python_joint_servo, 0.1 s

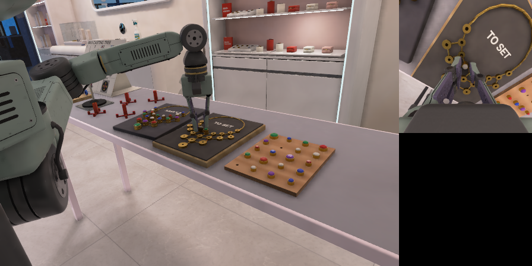R joints -40 102 78 100 76 99 98, 714 -94 48, 0 0 -100, 34 -94 0, 18. Torso joints 577. Base. Camera 23 -373 346, 85 35 -40, 35 -93 -9
arm.servo_j([-0.706, 1.779, 1.364, 1.740, 1.329, 1.733, 1.719])
arm.gripper.move(0.018)
torso.move(0.577)
base.move(0.000, 0.000, 0.000)

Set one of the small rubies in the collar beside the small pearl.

arm.servo_j([-0.696, 1.795, 1.349, 1.728, 1.311, 1.746, 1.713])
